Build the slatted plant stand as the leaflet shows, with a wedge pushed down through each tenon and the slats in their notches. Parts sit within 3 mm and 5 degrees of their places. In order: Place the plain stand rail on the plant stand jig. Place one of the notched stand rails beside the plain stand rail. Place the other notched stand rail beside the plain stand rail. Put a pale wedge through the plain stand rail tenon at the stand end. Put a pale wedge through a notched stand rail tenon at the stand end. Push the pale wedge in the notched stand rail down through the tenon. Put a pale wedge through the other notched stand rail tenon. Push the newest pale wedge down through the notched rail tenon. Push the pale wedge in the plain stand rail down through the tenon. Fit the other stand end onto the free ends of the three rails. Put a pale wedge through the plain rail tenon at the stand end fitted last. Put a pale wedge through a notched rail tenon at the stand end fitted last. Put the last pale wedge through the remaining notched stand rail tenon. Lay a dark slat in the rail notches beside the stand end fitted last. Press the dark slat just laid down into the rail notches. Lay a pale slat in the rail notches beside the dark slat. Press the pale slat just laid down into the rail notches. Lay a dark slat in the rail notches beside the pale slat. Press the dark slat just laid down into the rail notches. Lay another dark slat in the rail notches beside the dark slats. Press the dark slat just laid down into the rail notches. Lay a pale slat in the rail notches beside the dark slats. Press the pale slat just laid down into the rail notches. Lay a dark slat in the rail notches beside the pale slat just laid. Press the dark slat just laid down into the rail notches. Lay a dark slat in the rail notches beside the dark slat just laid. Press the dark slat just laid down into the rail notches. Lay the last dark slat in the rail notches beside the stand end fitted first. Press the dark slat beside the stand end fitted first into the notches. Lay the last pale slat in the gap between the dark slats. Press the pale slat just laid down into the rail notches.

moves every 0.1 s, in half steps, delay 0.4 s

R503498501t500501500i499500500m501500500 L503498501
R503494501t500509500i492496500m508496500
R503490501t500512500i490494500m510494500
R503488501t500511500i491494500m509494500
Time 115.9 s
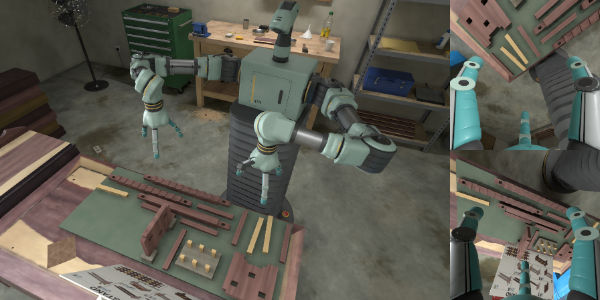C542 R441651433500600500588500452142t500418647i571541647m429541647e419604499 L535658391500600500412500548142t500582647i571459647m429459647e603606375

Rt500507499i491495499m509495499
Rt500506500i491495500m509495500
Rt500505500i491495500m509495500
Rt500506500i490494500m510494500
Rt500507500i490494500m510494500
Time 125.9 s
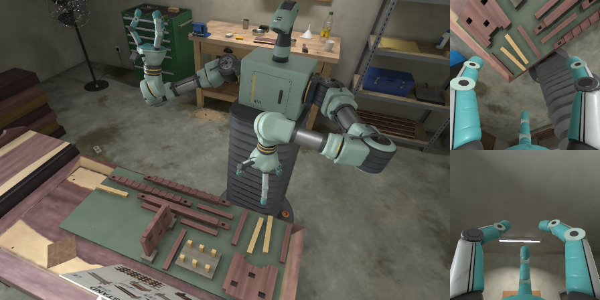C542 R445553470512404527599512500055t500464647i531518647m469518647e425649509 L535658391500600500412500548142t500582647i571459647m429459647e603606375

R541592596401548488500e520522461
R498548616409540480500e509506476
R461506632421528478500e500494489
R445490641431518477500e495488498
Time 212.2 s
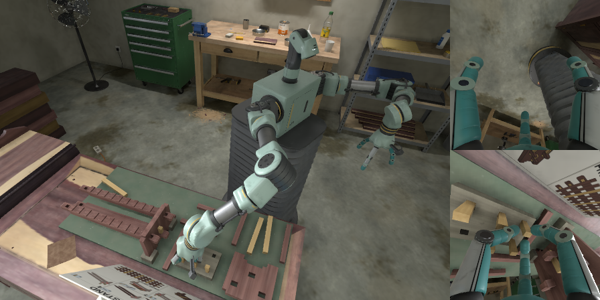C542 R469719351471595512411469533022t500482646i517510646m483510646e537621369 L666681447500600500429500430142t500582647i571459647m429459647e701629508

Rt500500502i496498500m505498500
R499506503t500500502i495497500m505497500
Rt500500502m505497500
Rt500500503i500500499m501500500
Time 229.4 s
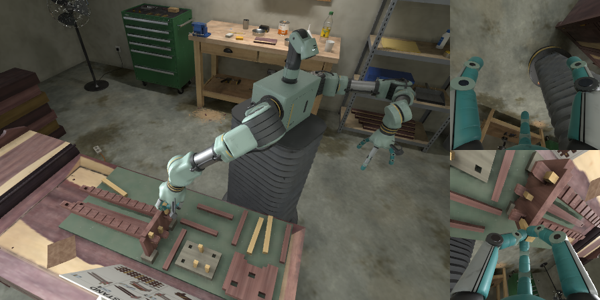C542 R452688385467594512412465533004t500495644i512504646m488505646e527591380 L666681448500600500429500430142t500582647i571459647m429459647e701629508

R497508503
R500508504
R500508504
R500506504
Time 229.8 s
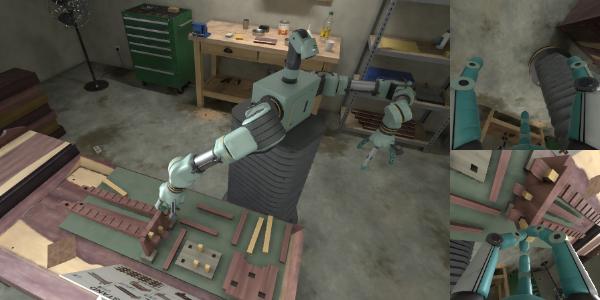C542 R451690385465593513414463535004t500495644i512504646m488505646e527593379 L666681448500600500429500430142t500582647i571459647m429459647e701629508

R499506503e497502499
Re499500498
hold
hold
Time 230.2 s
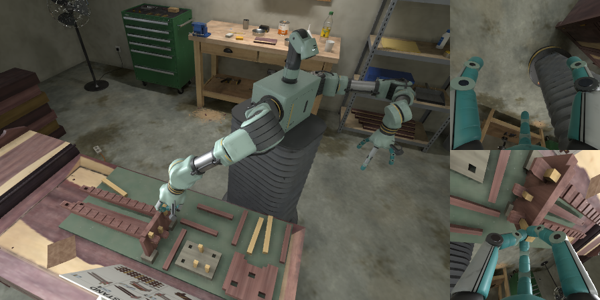C542 R451692385465593513414463535004t500495644i512504646m488505646e526594379 L666681448500600500429500430142t500582647i571459647m429459647e701629508

hold
hold
R502506504
R500514504t500511494i480491488m521491487
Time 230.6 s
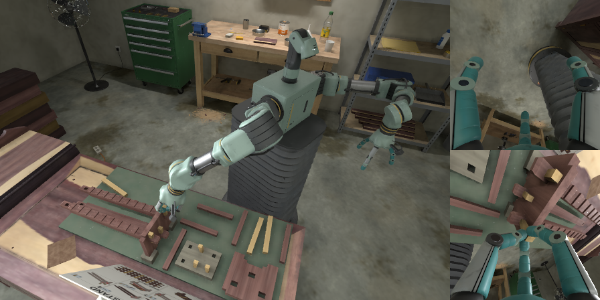C542 R451692385465593513414463535004t500495644i512504646m488505646e525593379 L666681448500600500429500430142t500582647i571459647m429459647e701629508

R500518504t500520486i469485475m532484474
R499518503t500518488i472486479m528486478
R497510503t500503498i491499496m510497495
Rt500495503i502505502m498505502
Rt500485504i508508502m493508502
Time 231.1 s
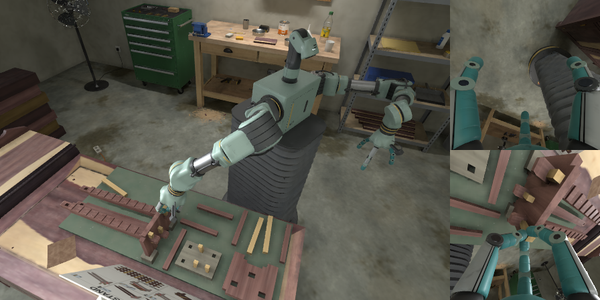C542 R451694385466593513414463535000t500499643i510500645m489503645e524594379 L666681448500600500429500430142t500582647i571459647m429459647e701629508

Rt500483504
Rt500487502i503507500
Rt500493501
Rm498502501
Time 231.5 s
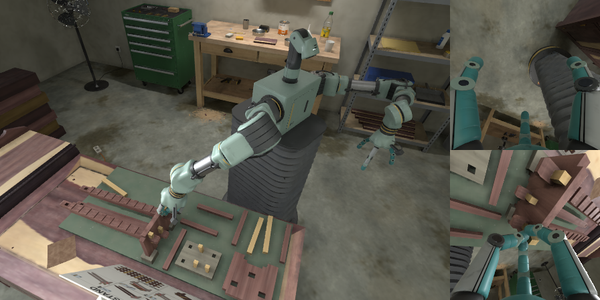C542 R451696385465593513414463535006t500495644i514503646m487505646e524595378 L666681448500600500429500430142t500582647i571459647m429459647e701629508

R500494504i501502501m499501500
R495480504501500502500
R492464506502498506500
R481454511504498509500
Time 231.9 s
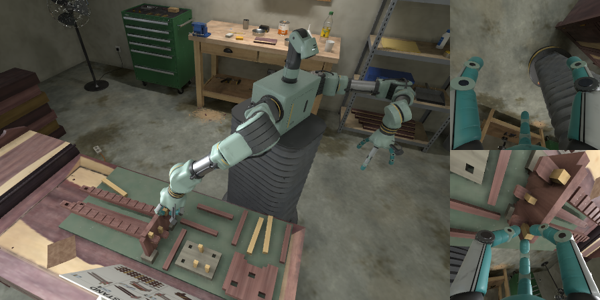C542 R451696385465593513414463535022t500481646i516509646m483509647e524595378 L666681447500600500429500430142t500582647i571459647m429459647e701629508

R473456514506496513500
R473474514505496511500
R478494509504498509500
R488510507
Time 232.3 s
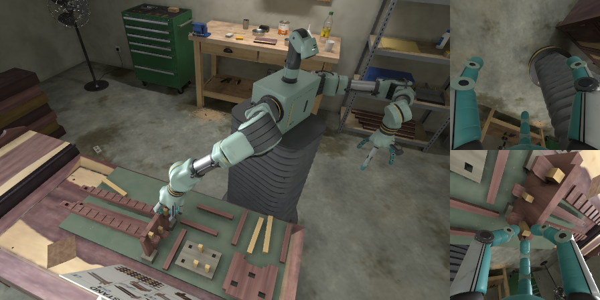C542 R449692386463592514415461534023t500481646i517510647m483509646e526594378 L666681448500600500429500430142t500582647i571459647m429459647e701629508

R495518504e496512495
R499516503
R502514504
R500514504500500500500
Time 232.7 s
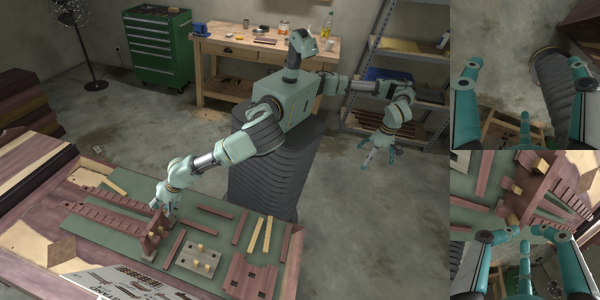C542 R445690387458589516417455532023t500481646i517510647m483509646e526596378 L666681448500600500429500430142t500582647i571459647m429459647e701629508

R500516504
R499518503t500496502
R499516503t500494503
Rt500492504
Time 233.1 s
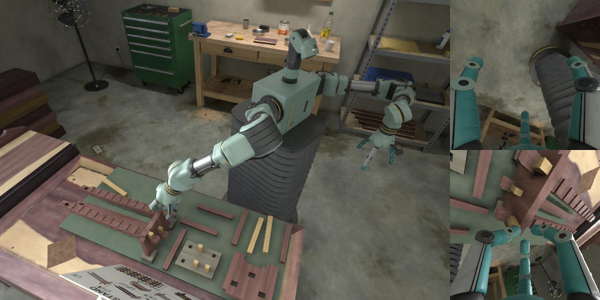C542 R446692387457589516417455532021t500484645i517510647m483509646e525596377 L666681448500600500429500430142t500582647i571459647m429459647e701629508

Rt500490505
Rt500489505
Rt500489504
Rt500488504
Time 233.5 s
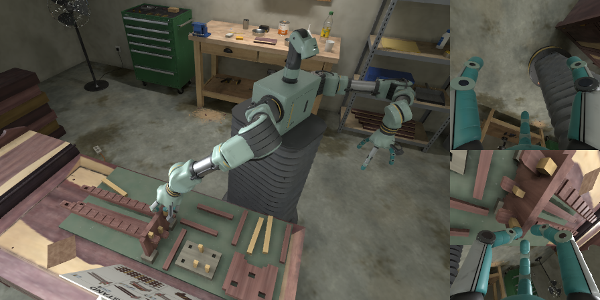C542 R446694387457589516417455532019t500486644i517510647m483509646e525597377 L666681448500600500429500430142t500582647i571459647m429459647e701629508

Rt500487505
Rt500487505
Rt500486505
hold
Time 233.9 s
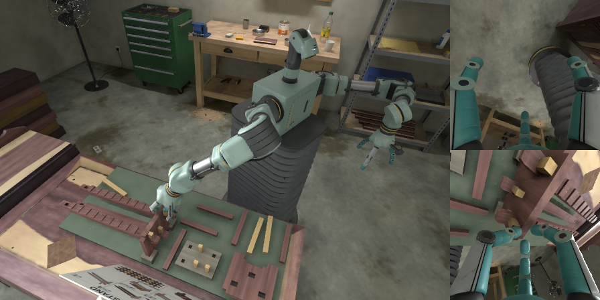C542 R445694387457589516417454532021t500484645i517510647m483509646e524597377 L666681448500600500429500430142t500582647i571459647m429459647e701629508

Rt500485505
hold
Rt500484505
hold
R501504502t500494503i499499500m501500500
R503492501498502501500t500502500i494496497m506497498
R505482496493508505500t500508497i487493494m512493494
R506478489487522514500t500511495i484491491m516491491
R509484481480536524500t500497501i503502502m497502502
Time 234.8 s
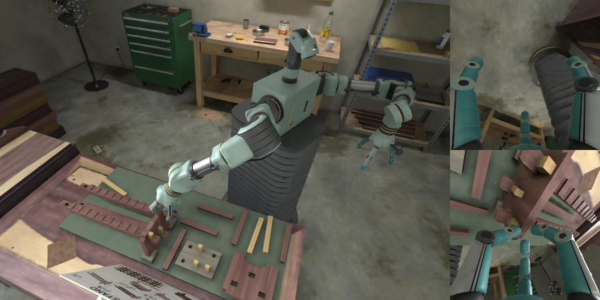C542 R445694387457589516417454532021t500483646i517510647m483509646e524597377 L666681448500600500429500430142t500582647i571459647m429459647e701629508

R512500471471552534500m492505505
R515514463464562542500e591590463
R515526459459568546500i504502502e605624461
R514534457460570548500t500499501e610652468
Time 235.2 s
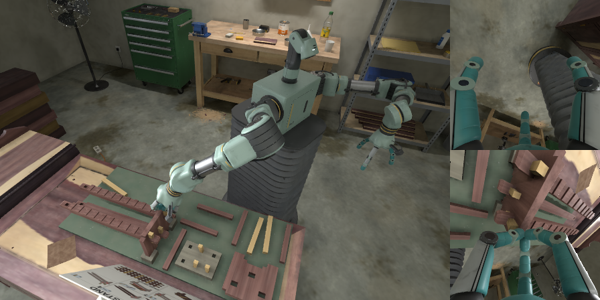C542 R446691385453587515423452542001t500490643i507504642m493504642e529598376 L666681448500600500429500430142t500582647i571459647m429459647e701629508

R513536460461568545500e604670479
R513536464464562542500
R508536473469552533500
R503540481476538526500
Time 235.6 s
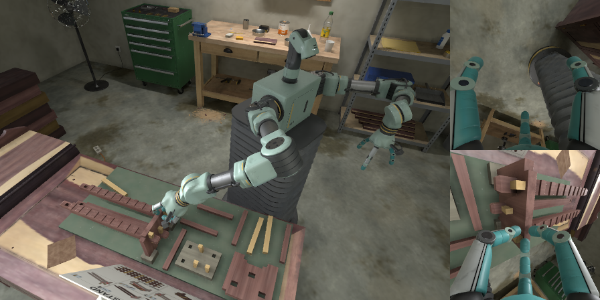C542 R448695378439577517458449575017t500483646i514508646m485508646e545616370 L666681447500600500429500430142t500582647i571459647m429459647e701629508

R497544493485524515500
R493546499
R494538502
R497530503
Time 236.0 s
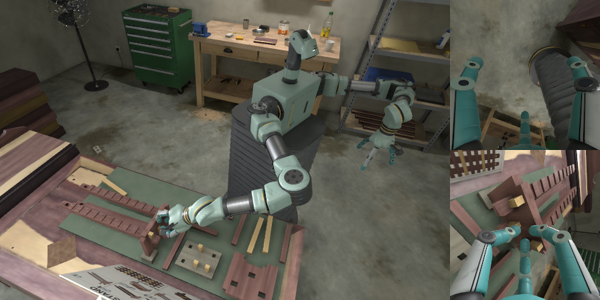C542 R449701373430567525494460591018t500483647i515508646m485508646e556640369 L666681447500600500429500430142t500582647i571459647m429459647e701629508

R499518503
R501512502
R499506503
R502506504
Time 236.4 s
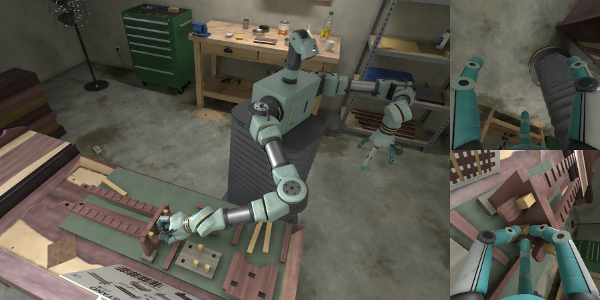C542 R448708373429565527500462593018t500483647i515508646m485508646e555649370 L666681448500600500429500430142t500582647i571459647m429459647e701629508

R500506504
R499506503
Ri499500500
hold
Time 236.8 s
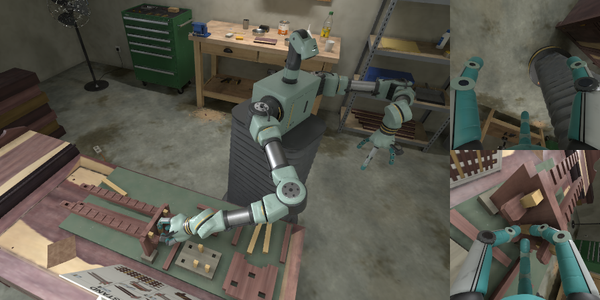C542 R448710373429566527500462593018t500483647i515509647m485508646e555650370 L666681448500600500429500430142t500582647i571459647m429459647e701629508

hold
hold
hold
hold
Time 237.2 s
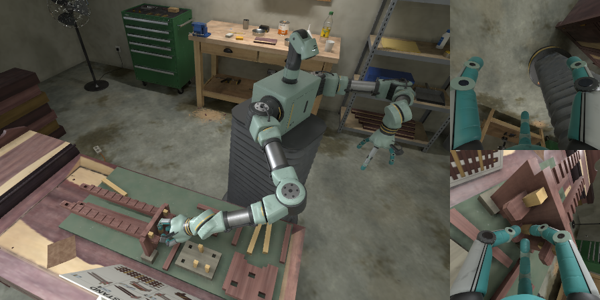C542 R448711372429566527500462593018t500483647i515509647m485508646e555651370 L666681448500600500429500430142t500582647i571459647m429459647e701629508

hold
R500496504
hold
hold
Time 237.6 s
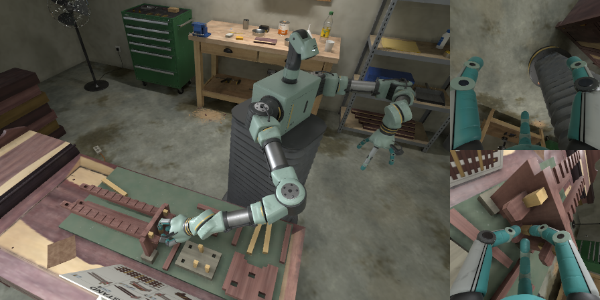C542 R448711372429566527500462593018t500483647i515509647m485508646e555651370 L666681448500600500429500430142t500582647i571459647m429459647e701629508

hold
hold
hold
hold
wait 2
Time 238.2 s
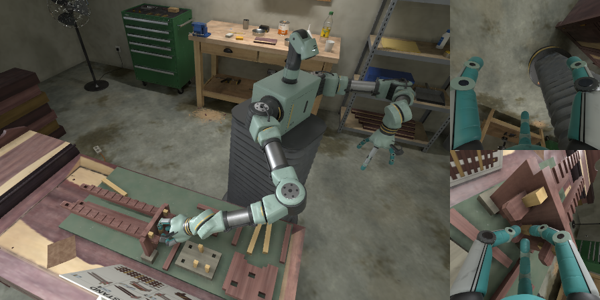C542 R448711373429566527500462593018t500483647i515509647m485508646e555651370 L666681448500600500429500430142t500582647i571459647m429459647e701629508

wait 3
R516484497500498500500
R533472490502494499500e535474505
R560464478508478494500e559456510
R580466468515460489500
R590482461525438483500
R591494459530422478500e550394515
R587504458532416478500e518366512
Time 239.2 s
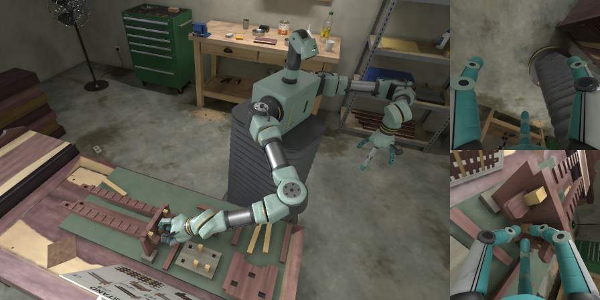C542 R451709372429566526498462592018t500483647i515509647m485508646e559647371 L666681447500600500429500430142t500582647i571459647m429459647e701629508

R583508460531414476500
R581508461534416477500
R581510461534414477500
R583508460534412477500
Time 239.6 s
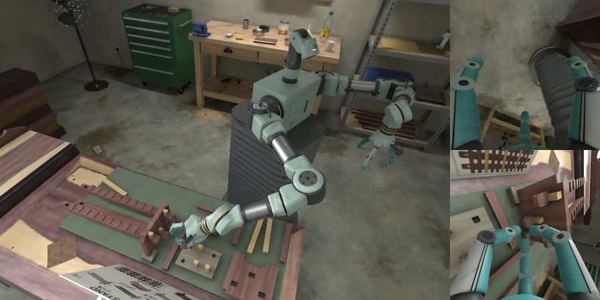C542 R466707364429570510464452580018t500483647i515509647m485508646e568631373 L666681448500600500429500430142t500582647i571459647m429459647e701629508

R586508457533408475500
R589508453535408474500
R591510452535408474500
R592510450535408474500
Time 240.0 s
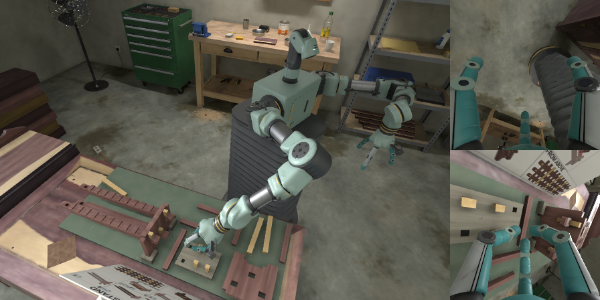C542 R480709357439579492426448543018t500483647i515509647m485508646e551603375 L666681448500600500429500430142t500582647i571459647m429459647e701629508

R591510452535408474500
R590510450535408474500
R592510450535410474500
R592510450533412475500e520530487
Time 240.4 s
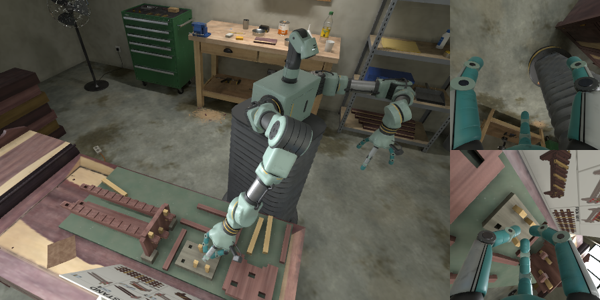C542 R495711348459589482411456489018t500483647i515509647m485508646e543595378 L666681448500600500429500430142t500582647i571459647m429459647e701629508

R590510450531416476500e531544482
R581508456527426477500e538550482
R567506464523438482500e534550483
R547504478516456487500e525540487
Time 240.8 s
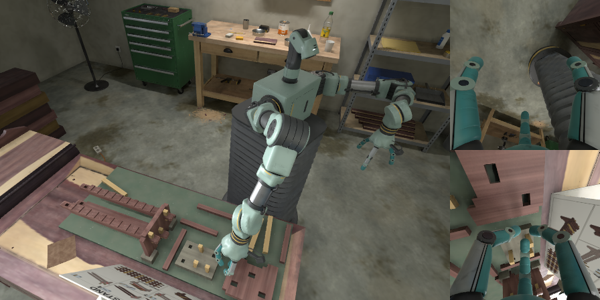C542 R511714340482597485426476438018t500483647i515509647m485508646e543596377 L666681448500600500429500430142t500582647i571459647m429459647e701629508

R531502487509470492500e518532490
R517500495507484495500e513522494
hold
R503496501
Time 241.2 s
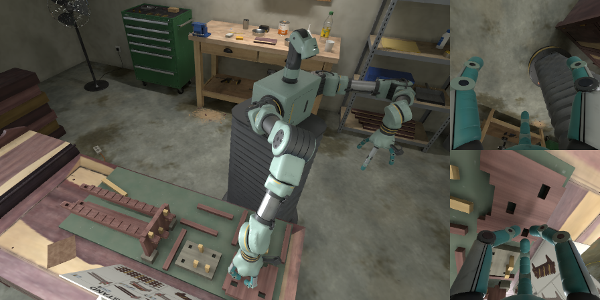C542 R524716332497600496456496410018t500483647i515509647m485508646e549603374 L666681447500600500429500430142t500582647i571459647m429459647e701629508

hold
hold
hold
Rt500499501i502501501m498501501
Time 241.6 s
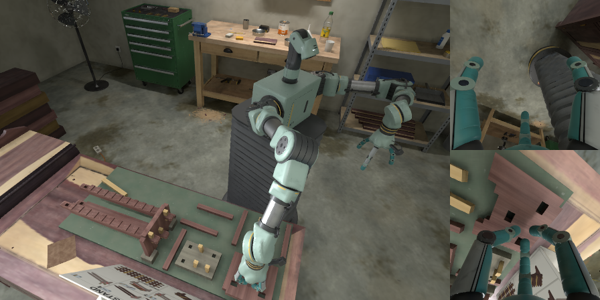C542 R528716331500600500465500406018t500483647i515509647m485508646e550606374 L666681448500600500429500430142t500582647i571459647m429459647e701629508

Rt500481505i517509505m483510505
Rt500449503i546526503m455526503
Rt500428490i563536491m435538490
Rt500433477i562536477m438536477
Rt500458477i540523477m460523477
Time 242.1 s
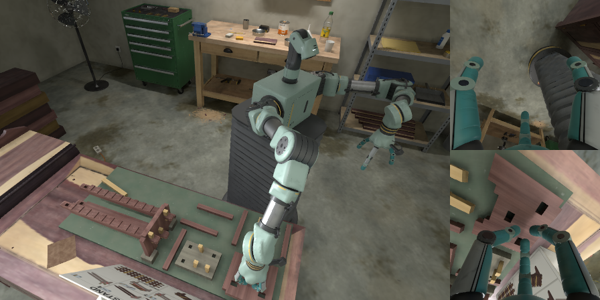C542 R528716331500600500465500406028t500477649i519511649m481511648e550606374 L666681448500600500429500430142t500582647i571459647m429459647e701629508

hold
hold
Rt500494494m498501498
Rt500499498
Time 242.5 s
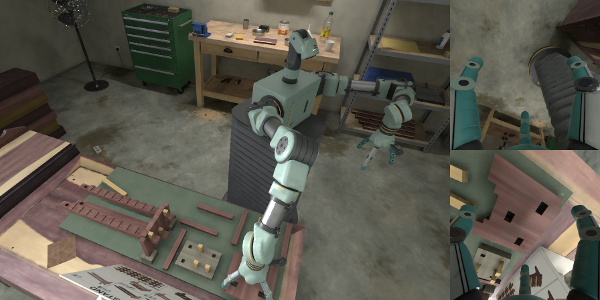C542 R528716331500600500465500406142t500398634i589551635m411551634e550606374 L666681448500600500429500430142t500582647i571459647m429459647e701629508

R499500503t500506505i494497504m506497504
R499512503t500510508i494496505m507496506e513520494
R497524503t500507505i490494508m510494508e520534491
R497536503t500506504i496498502m504498502e526546489
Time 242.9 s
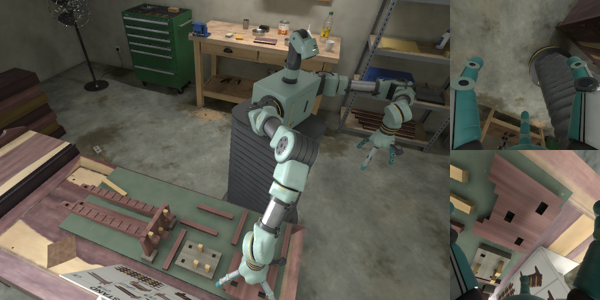C542 R528716331500600500465500406142t500390627i594554630m406555629e550606374 L666681448500600500429500430142t500582647i571459647m429459647e701629508

R497540503t500505503i498499501e526552489
R497540503t500501500i496498502m504498502e525550492
R497538503498500501500t500508504i483490509m517490509e522552491
R499534503t500499499i499500500m500499500e519544494
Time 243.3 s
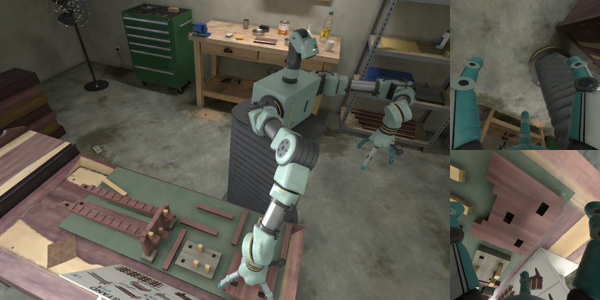C542 R527720331500600500465500406142t500400634i585549637m415549637e552609373 L666681448500600500429500430142t500582647i571459647m429459647e701629508

R499532503t500505503i492496504m507496504e519546494
R501528502t500495498i507504496m493504497
R500524504t500502501i497498502m504498502
Rt500498500i507503497m494503497
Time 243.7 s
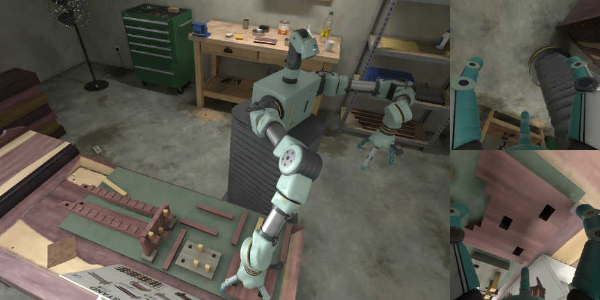C542 R527727331500600500465500406142t500405637i576544641m424544641e555617371 L666681448500600500429500430142t500582647i571459647m429459647e701629508

Ri506503496m495502496
Ri507503496m493503496
Rt500506504i496497504m504497504
Rt500513508i489494508m510494507
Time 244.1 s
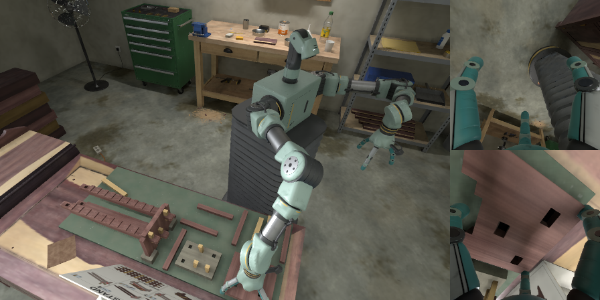C542 R527732331500600500465500406142t500404637i580547639m421547640e556622371 L666681447500600500429500430142t500582647i571459647m429459647e701629508

Rt500513508i487493509m512493509
Rt500510506i488492507m511493507
R500498504t500507502i499499500m500500499
Rt500503500i486492506m514492506
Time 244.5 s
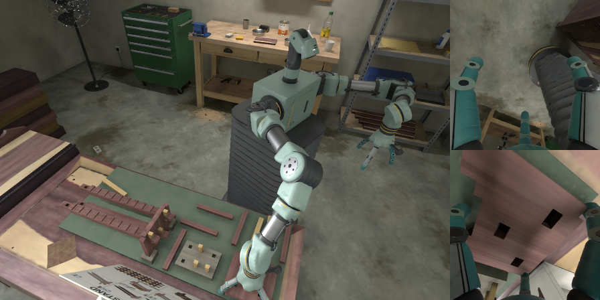C542 R527732331500600500465500406142t500409641i581547640m419547640e556622371 L666681448500600500429500430142t500582647i571459647m429459647e701629508

Rt500516504i467481510m532481510
Rt500530506i449471509m549471509
Rt500532506i449472508m550472508
Rm549474507
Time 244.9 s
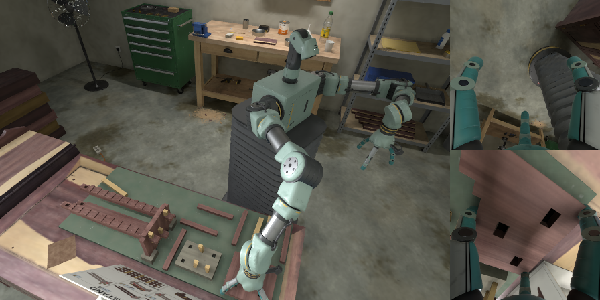C542 R527732331500600500465500406142t500417645i578545642m422545642e556622371 L666681448500600500429500430142t500582647i571459647m429459647e701629508

hold
hold
hold
hold
hold
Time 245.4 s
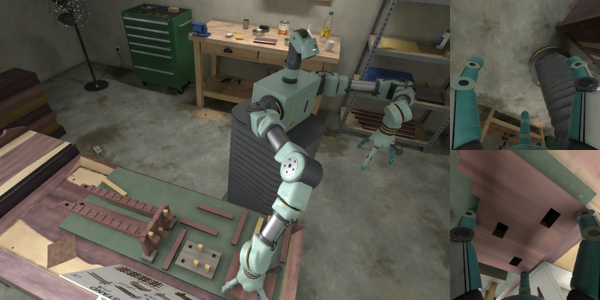C542 R527732331500600500465500406142t500418645i576543643m424543642e556622371 L666681448500600500429500430142t500582647i571459647m429459647e701629508

hold
hold
hold
hold
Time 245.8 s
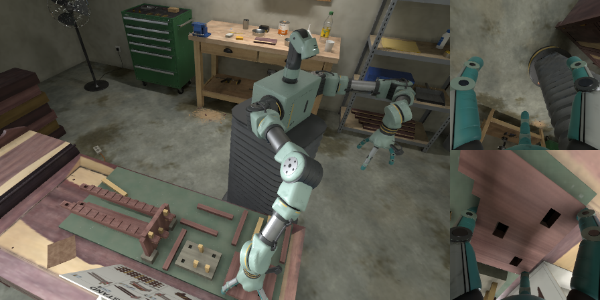C542 R527732331500600500465500406142t500418645i576544643m424543642e556622371 L666681448500600500429500430142t500582647i571459647m429459647e701629508

hold
hold
hold
hold
